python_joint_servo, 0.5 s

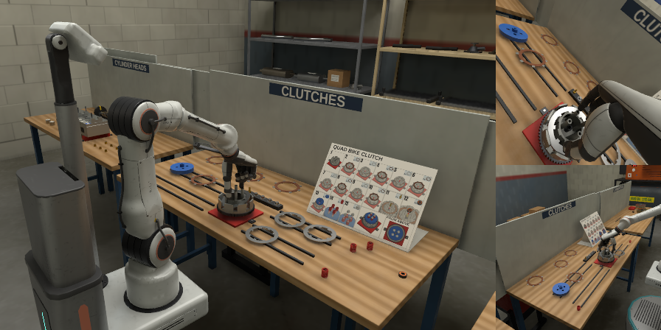R joints -18 -9 125 -1 30 -17, 533 188 111, 2 0 -100, 92 39 2, 55, tips 21 14 177, 21 119 178, 9 62 105, -14 57 94, -30 55 85. Torso joints 389. Base. Camera -373 -885 755, 63 69 -36, 75 -67 2
arm.servo_j([-0.314, -0.151, 2.177, -0.023, 0.525, -0.300])
arm.gripper.move(0.055)
arm.move_thumb(0.021, 0.014, 0.177)
arm.move_index(0.021, 0.119, 0.178)
arm.move_middle(0.009, 0.062, 0.105)
arm.move_ring(-0.014, 0.057, 0.094)
arm.move_little(-0.030, 0.055, 0.085)
torso.move(0.389)
base.move(0.000, 0.000, 0.000)

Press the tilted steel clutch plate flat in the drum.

arm.servo_j([-0.359, -0.166, 2.152, -0.256, 0.586, 0.010])
arm.move_thumb(0.021, 0.014, 0.176)
